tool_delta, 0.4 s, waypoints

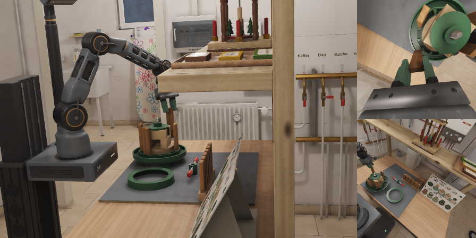R -65 427 2066, 13 97 -22, -87 0 -49, 30. Base. Camera 657, -1 22 97, 100 6 0

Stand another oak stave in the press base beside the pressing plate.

R468562499494500518490 B500500500
